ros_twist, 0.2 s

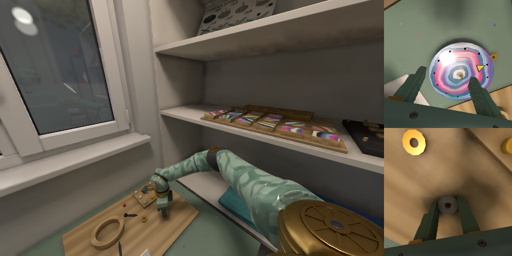R 541 -323 23, 0 -1 -100, 78 -62 1, 31. L 585 306 243, 0 0 -100, 78 -63 -1, 70. Base. Camera 134 -70 638, 62 -70 -35, -75 -66 0

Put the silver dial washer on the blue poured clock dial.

right_twist: {linear: {x: 0.002, y: 0.000, z: 0.057}, angular: {x: 0.00, y: 0.00, z: 0.00}}
right_gripper: {position: 0.022}
left_twist: {linear: {x: 0.000, y: 0.000, z: 0.000}, angular: {x: 0.00, y: 0.00, z: 0.00}}
left_gripper: {position: 0.070}
cmd_vel: {linear: {x: 0.000, y: 0.000}, angular: {z: 0.00}}
